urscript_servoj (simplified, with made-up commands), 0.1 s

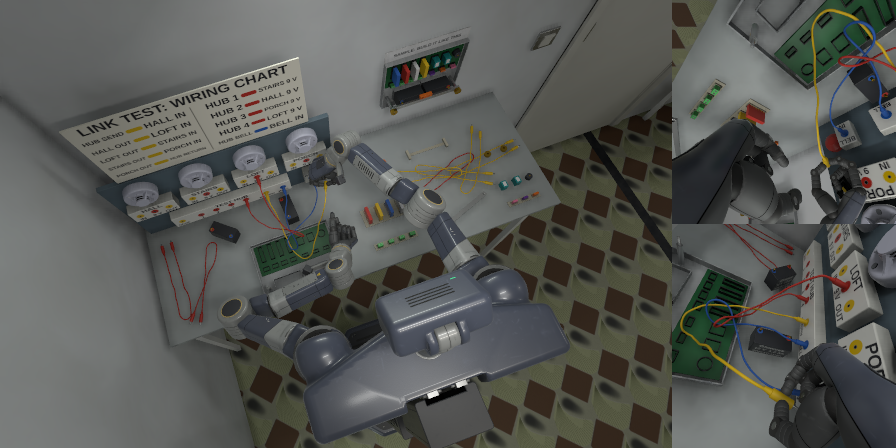R joints -10 79 -55 17 76 -73 -51, 642 39 171, -10 -16 -98, 30 94 -18, 0, tips 18 35 106, 19 55 108, 7 45 63, -10 43 56, -22 41 51. L joints 42 62 -105 123 8 -70 -90, 487 56 236, 99 -16 0, 5 27 96, 16, tips 15 -25 124, 15 -69 125, 6 -43 74, -10 -41 66, -21 -39 59. Torso joints 691. Base. Camera 11 177 1474, 35 -9 -93, -32 -95 -3
right: servoj([-0.1707, 1.3734, -0.9651, 0.2973, 1.3258, -1.2755, -0.8871])
right: rq_move(254)
right: set_thumb([0.018, 0.035, 0.106])
right: set_index([0.019, 0.055, 0.108])
right: set_middle([0.007, 0.045, 0.063])
right: set_ring([-0.010, 0.043, 0.056])
right: set_little([-0.022, 0.041, 0.051])
left: servoj([0.7368, 1.0750, -1.8387, 2.1406, 0.1397, -1.2210, -1.5709])
left: rq_move(212)
left: set_thumb([0.015, -0.025, 0.124])
left: set_index([0.015, -0.069, 0.125])
left: set_middle([0.006, -0.043, 0.074])
left: set_ring([-0.010, -0.041, 0.066])
left: set_little([-0.021, -0.039, 0.059])
set_torso([0.691])
set_base([0.000, 0.000, 0.0000])

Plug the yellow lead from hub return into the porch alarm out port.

right: servoj([-0.1112, 1.3587, -0.9488, 0.3654, 1.3393, -1.3579, -0.9551])
right: rq_move(255)
right: set_thumb([0.020, 0.047, 0.101])
right: set_index([0.022, 0.041, 0.098])
right: set_middle([0.007, 0.045, 0.062])
right: set_ring([-0.010, 0.043, 0.055])
right: set_little([-0.021, 0.041, 0.051])
left: servoj([0.5247, 1.0292, -1.7862, 2.0742, 0.0969, -1.3429, -1.5342])
left: set_thumb([0.015, -0.026, 0.124])
left: set_middle([0.005, -0.043, 0.075])
left: set_little([-0.022, -0.039, 0.059])
